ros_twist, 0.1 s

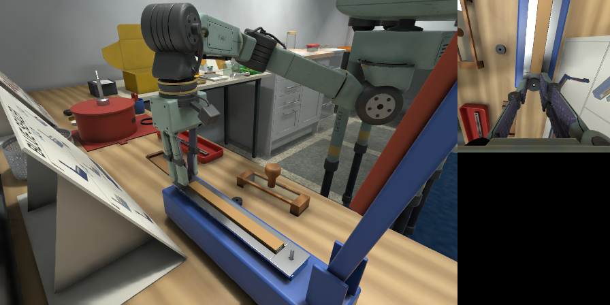R 776 -109 910, 0 0 -100, 99 16 0, 23. Base. Camera 979 268 1161, -57 -69 -46, -77 64 0

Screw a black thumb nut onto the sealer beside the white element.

twist: {linear: {x: -0.004, y: 0.002, z: -0.001}, angular: {x: 0.00, y: 0.00, z: -2.27}}
gripper: {position: 0.018}
cmd_vel: {linear: {x: 0.000, y: 0.000}, angular: {z: 0.00}}
